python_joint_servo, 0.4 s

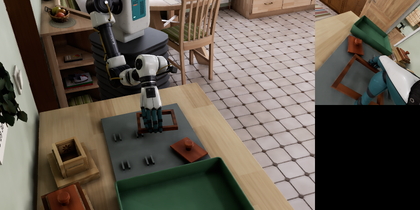R joints 26 8 101 -14 -92 32, 535 -338 902, 4 -2 -100, 80 -60 4, 96, tips 16 -24 117, 22 104 124, 3 103 124, -14 103 121, -28 112 96. Torso joints 327. Base. Camera 1314 -1026 1679, -62 55 -56, 69 72 -5
arm.servo_j([0.455, 0.143, 1.769, -0.249, -1.599, 0.550])
arm.gripper.move(0.096)
arm.move_thumb(0.016, -0.024, 0.117)
arm.move_index(0.022, 0.104, 0.124)
arm.move_middle(0.003, 0.103, 0.124)
arm.move_ring(-0.014, 0.103, 0.121)
arm.move_little(-0.028, 0.112, 0.096)
torso.move(0.327)
base.move(0.000, 0.000, 0.000)

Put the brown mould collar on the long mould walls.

arm.servo_j([0.520, 0.390, 1.698, -0.172, -1.764, 0.848])
arm.move_thumb(0.015, -0.021, 0.118)
arm.move_index(0.022, 0.100, 0.125)
arm.move_middle(0.004, 0.099, 0.124)
arm.move_ring(-0.014, 0.100, 0.121)
